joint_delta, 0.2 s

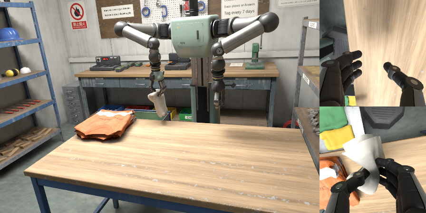R joints 101 27 -113 120 -70 -1 83, 421 -105 1001, 1 0 -100, -13 99 0, 15, tips 0 -15 144, 23 14 146, 0 18 147, -23 15 146. L joints 103 58 -124 121 -66 -6 -20, 416 298 966, 0 0 -100, 98 17 0, 45, tips 0 32 145, 23 -31 147, 0 -31 146, -23 -31 147. Torso joints 849. Base. Camera 1700 754 1449, -78 -52 -33, -53 84 -8

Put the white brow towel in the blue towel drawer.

R497496498481503506486485t500510497i500496499m500491497r500494498 L495492500482504507491499t500499500m500500500r500501500 B455495485
